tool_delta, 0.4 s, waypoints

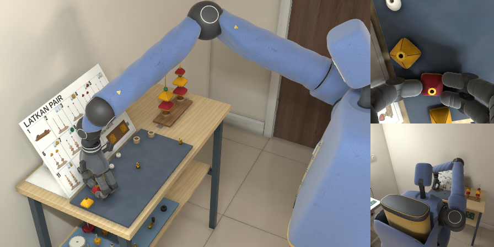R -286 1168 1179, 0 100 0, 74 0 -67, 26, tips 0 -26 158, 15 23 160, -15 23 160. Base. Camera 1945, 0 60 80, 100 -1 0

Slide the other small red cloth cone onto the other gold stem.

R501500496500500500485t500504499i500497499m500496499 B500500500
